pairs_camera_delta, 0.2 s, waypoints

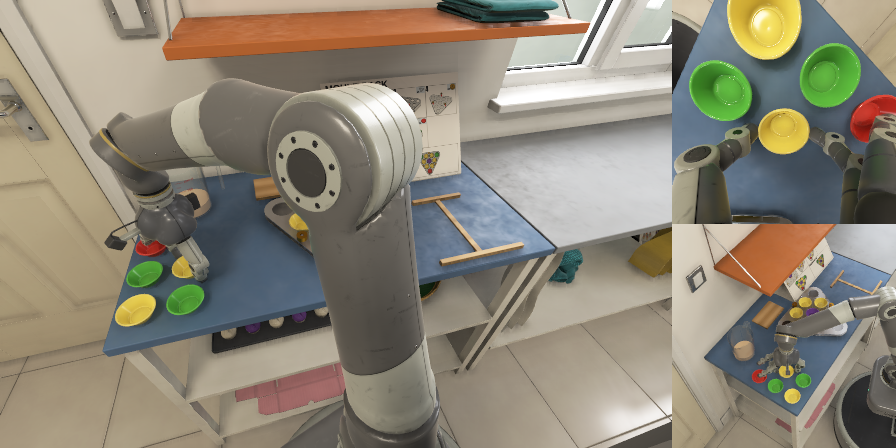R -322 83 662, -3 72 69, -76 -46 46, 67, tips 0 -46 176, 30 119 162, 0 44 178, -30 124 157. Base. Head -31 42. Camera 1299, 0 -74 -67

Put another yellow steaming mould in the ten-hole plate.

position x=+0 y=-1 z=-1 grip=-16 thumb thumb_x=+0 thumb_y=+3 thumb_z=-1 index index_x=+0 index_y=+1 index_z=-1 middle middle_x=+0 middle_y=-5 middle_z=-1 ring ring_x=+0 ring_y=-7 ring_z=+6 | base forward=+0 left=+0 turn_left=+0.0 | head pan=+0.1 tilt=+0.0
